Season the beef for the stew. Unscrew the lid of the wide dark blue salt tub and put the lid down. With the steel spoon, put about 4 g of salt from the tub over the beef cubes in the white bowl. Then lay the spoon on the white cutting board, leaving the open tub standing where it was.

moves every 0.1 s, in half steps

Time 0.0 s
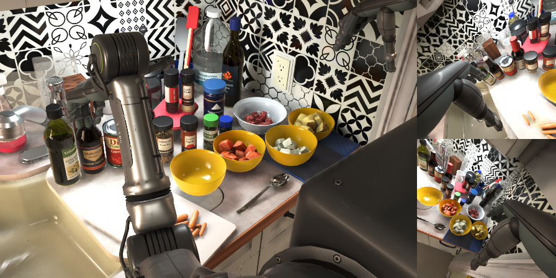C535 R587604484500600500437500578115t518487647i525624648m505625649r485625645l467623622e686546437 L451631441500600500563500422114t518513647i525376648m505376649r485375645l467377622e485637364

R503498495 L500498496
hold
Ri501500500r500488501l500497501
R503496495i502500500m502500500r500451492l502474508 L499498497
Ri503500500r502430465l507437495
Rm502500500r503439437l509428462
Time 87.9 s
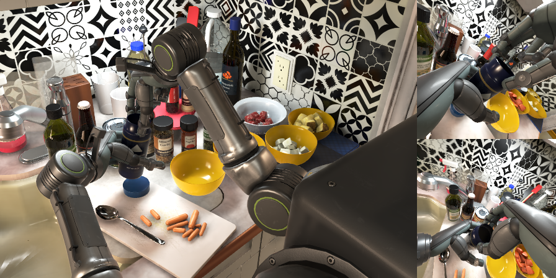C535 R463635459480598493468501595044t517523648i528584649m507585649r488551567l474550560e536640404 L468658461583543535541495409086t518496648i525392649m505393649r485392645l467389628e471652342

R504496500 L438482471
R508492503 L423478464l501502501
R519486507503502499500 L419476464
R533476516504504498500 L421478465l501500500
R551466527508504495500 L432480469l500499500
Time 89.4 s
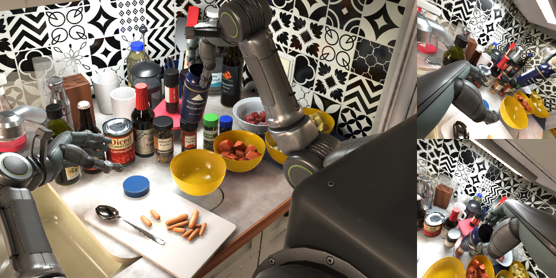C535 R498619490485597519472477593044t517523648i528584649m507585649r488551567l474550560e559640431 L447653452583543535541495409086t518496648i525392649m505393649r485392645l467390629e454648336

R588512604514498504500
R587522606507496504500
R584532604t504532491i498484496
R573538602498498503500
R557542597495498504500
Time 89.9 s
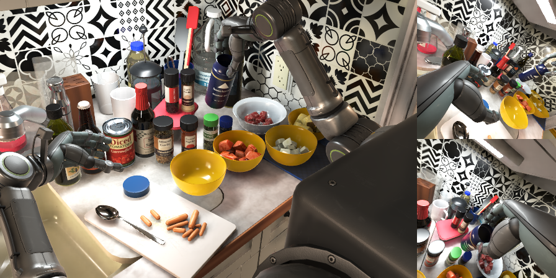C535 R514623510483596523470472591044t518523648i528585649m507585649r488551567l474550560e584640444 L447653452583543535541495409086t518496648i525392649m505393649r485392645l467390629e454648336

R528542591492498502500
R501540585491500499500
R472542575489500495500
R454544566487500490500
R448552553483500485500
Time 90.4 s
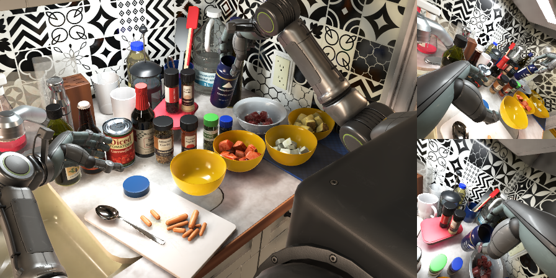C535 R515632527484597516469479593044t518523648i528585649m507585649r488551567l474550560e588633451 L447653452583543535541495409086t518496648i525392649m505393649r485392645l467390629e454648336

R450560542481500481500
R458566533480500478500
R465568525482500479500
R472566518485500483500
R479560511489500488500
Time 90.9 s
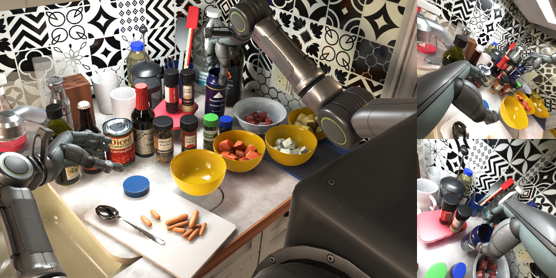C535 R508645535496600503468496595044t518523648i528585649m507585649r488551567l474550560e576625453 L447653452583543535541495409086t518496648i525392649m505393649r485392645l467390629e454648336

R486552503494500491500
R493542500
R498530496
R498520496
R499508497500500500500
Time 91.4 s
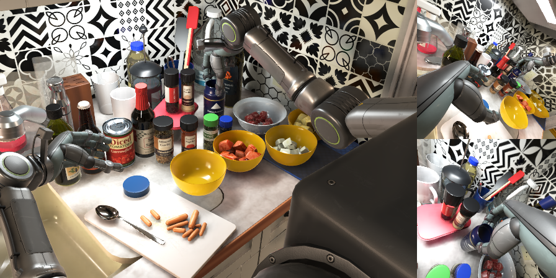C535 R507654535500600500468500595044t518523648i528585649m507585649r488551567l474550560e573625452 L447653452583543535541495409086t518496648i525392649m505393649r485392645l467390629e454648336

R499502497
hold
hold
hold
Rt501532491
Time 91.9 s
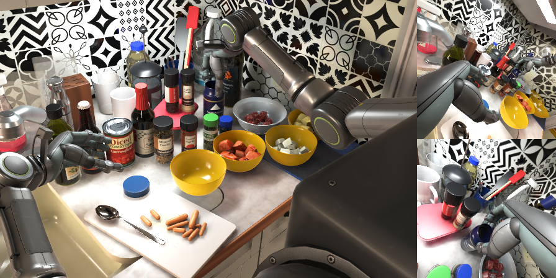C535 R507654535500600500468500595044t518523648i528585649m507585649r488551567l474550560e573625452 L447653452583543535541495409086t518496648i525392649m505393649r485392645l467390629e454648336

L499498497
hold
hold
hold
hold
hold
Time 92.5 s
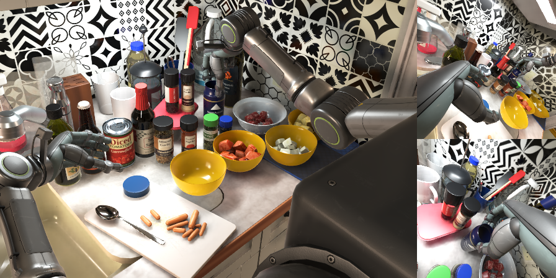C535 R507654535500600500468500595044t518523648i528584649m507585649r488551567l474550560e573625451 L447653452583543535541495409086t518496648i525392649m505393649r485392645l467390629e454648336

hold
Rt501520496i499490498m500490497
Rt500503500i500498500m500498500
Rt500499500i500501500m500501500
hold
Ri500501500m500501500
Rt500500499i500501500m500501500
R500498496t500497500i500504500m500504500
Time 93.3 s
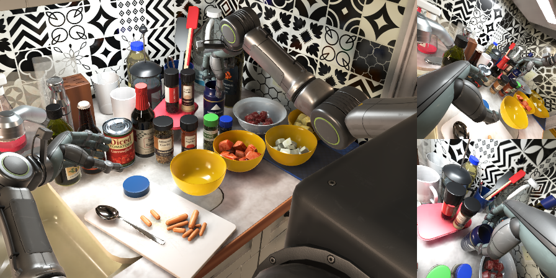C535 R507655535500600500468500595049t518520648i529586649m507587649r488551567l474550560e573625451 L447653452583543535541495409086t518496648i525392649m505393649r485392645l467390629e454648336

Rt500494500i500509500m500510500r500500503l500499502
Rt500491500i500511500m500511499r500499505l501497506
Rt500492500i500511500m500510499r500498505l500498504
Rt500496500m500506500r500497508l501498507
hold
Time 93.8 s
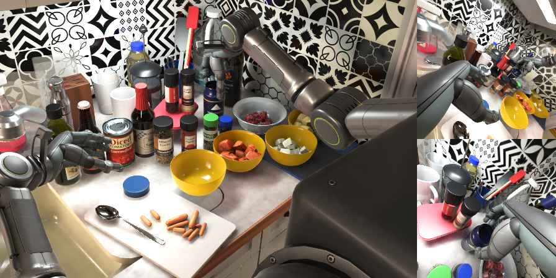C535 R507655535500600500468500595072t518511648i529600649m508600649r488549573l474547566e573626451 L447653452583543535541495409086t518496648i525392649m505393649r485392645l467390629e454648336

Rr500499505l501499505
hold
Rr500500502
Rr500500501
hold
R501494498
R501490498
R502480497
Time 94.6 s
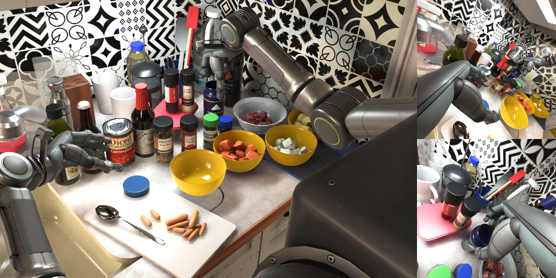C535 R506654535500600500468500595073t518511648i529601649m508601649r488548579l475546571e573625451 L447653452583543535541495409086t518496648i525392649m505393649r485392645l467390629e454648336

R503468495
R510454492
R519446488
R536444480
R553446472
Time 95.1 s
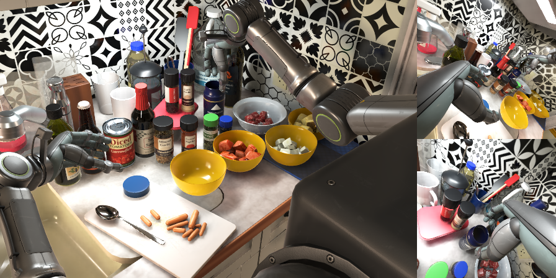C535 R509647534500600500468500595073t518511648i529601649m508601649r488548579l475546571e575624453 L447653452583543535541495409086t518496648i525392649m505393649r485392645l467390629e454648336

R570454463
R584460456
R593468452
R599474451
R597480450
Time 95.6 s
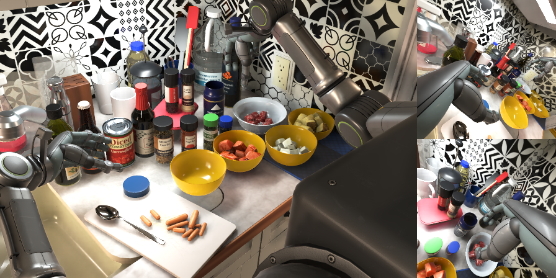C535 R524639527500600501468499595073t518511648i529601649m508601649r488548579l475546571e589629454 L447653452583543535541495409086t518496648i525392649m505393649r485392645l467390629e454648336

R588484453
R574486461
R554490470
R532492482
hold
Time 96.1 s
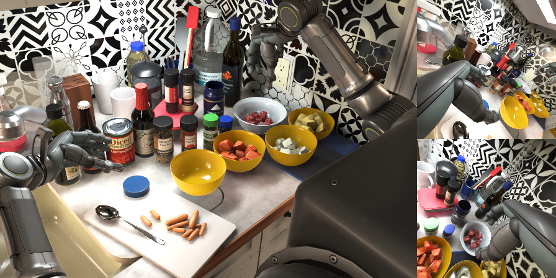C535 R537637520500600501468499595073t518511648i529601649m508601649r488548579l475546571e603632454 L447653452583543535541495409086t518496648i525392649m505393649r485392645l467390629e454648336

hold
hold
R500496496
hold
hold
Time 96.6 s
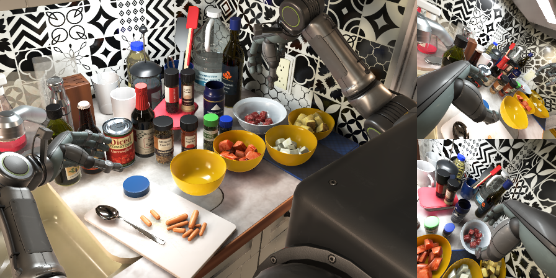C535 R538637520500600500468500595073t518511648i529601649m508601649r488548579l475546571e604632454 L447653452583543535541495409086t518496648i525392649m505393649r485392645l467390629e454648336

hold
hold
hold
hold
hold
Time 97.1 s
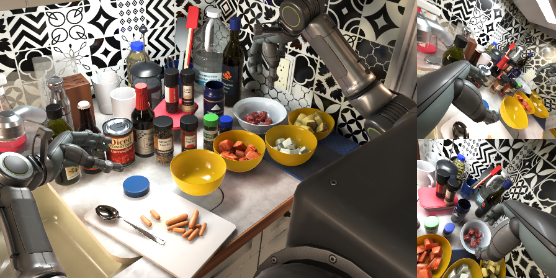C535 R538637520500600500468500595073t518511648i529601649m508601649r488548579l475546571e604632454 L447653452583543535541495409086t518496648i525392649m505393649r485392645l467390629e454648336

done
